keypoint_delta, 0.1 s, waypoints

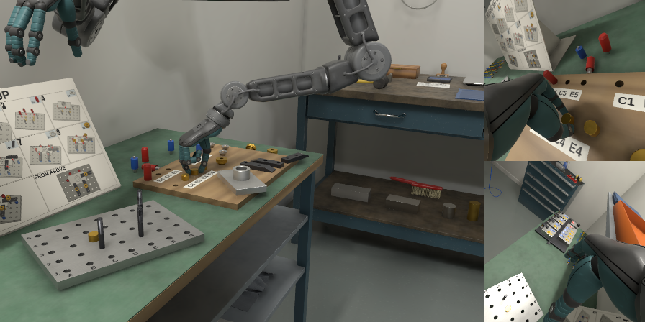R -317 101 850, 0 100 0, -38 0 -93, 96, tips 15 -12 123, 21 106 124, 4 106 125, -13 107 122. L -120 441 1229, 0 100 -1, 95 0 31, 8, tips 15 -30 124, 15 -63 126, 6 -44 74, -10 -40 66. Base. Camera 471, 0 32 95, 100 -1 0

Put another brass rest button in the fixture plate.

R500500500 L499499499494499499510500504t501492498i501509497m500500498r500500499 B500500500
